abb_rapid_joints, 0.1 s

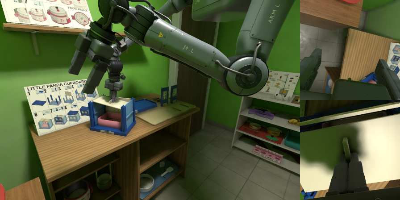R joints 49 49 -85 83 -54 -29 52, 458 -332 186, 13 -7 -99, -88 46 -15, 5. L joints 7 2 -21 114 20 -90 37, 524 128 410, 49 -11 -86, 47 -80 37, 94. Torso joints 754. Base. Camera 424 587 500, -20 -92 -33, -98 21 2
T_ROB_R: MoveAbsJ [49.5,48.6,-84.7,82.9,-54.3,-28.9,52.2], vmax, fine, tool0;
T_ROB_R: g_MoveTo 5.2;
T_ROB_L: MoveAbsJ [7.4,2.4,-20.7,114.3,20.1,-90.4,36.6], vmax, fine, tool0;
T_ROB_L: g_MoveTo 94.0;
Set_torso [754.0];
Set_base [0.0,0.0,0.0];

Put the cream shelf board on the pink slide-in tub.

T_ROB_R: MoveAbsJ [49.2,48.3,-84.8,82.2,-53.6,-28.8,51.7], vmax, fine, tool0;
T_ROB_R: g_MoveTo 0.0;
